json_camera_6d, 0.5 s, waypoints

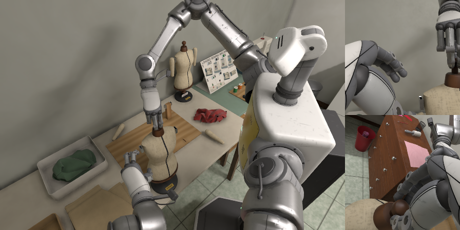R -62 30 804, 4 73 69, 15 67 -72, 24, tips 15 30 134, 26 68 136, 7 71 136, -11 43 71. L -109 172 704, 6 -13 99, 67 74 6, 61, tips 12 -13 134, 25 -89 135, 7 -89 136, -11 -44 71. Base. Camera 1063, -3 -73 -69
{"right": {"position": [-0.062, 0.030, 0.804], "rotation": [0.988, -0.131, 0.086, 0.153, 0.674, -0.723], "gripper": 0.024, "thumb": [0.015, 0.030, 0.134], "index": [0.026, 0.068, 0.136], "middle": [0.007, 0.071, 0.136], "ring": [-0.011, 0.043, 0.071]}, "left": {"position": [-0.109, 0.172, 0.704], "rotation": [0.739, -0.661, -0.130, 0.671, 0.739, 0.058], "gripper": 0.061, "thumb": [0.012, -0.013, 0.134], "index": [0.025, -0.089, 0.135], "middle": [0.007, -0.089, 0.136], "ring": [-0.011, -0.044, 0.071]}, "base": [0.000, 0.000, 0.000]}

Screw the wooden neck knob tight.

{"right": {"position": [-0.062, 0.031, 0.803], "rotation": [0.994, 0.047, -0.098, -0.103, 0.682, -0.724], "gripper": 0.005, "thumb": [0.017, 0.055, 0.126], "index": [0.024, 0.056, 0.132], "middle": [0.006, 0.057, 0.131], "ring": [-0.011, 0.043, 0.068]}, "left": {"position": [-0.109, 0.173, 0.704], "rotation": [0.739, -0.661, -0.130, 0.671, 0.739, 0.058], "gripper": 0.061, "thumb": [0.013, -0.012, 0.133], "index": [0.025, -0.089, 0.135], "middle": [0.006, -0.090, 0.135], "ring": [-0.011, -0.044, 0.072]}, "base": [0.000, 0.000, 0.000]}
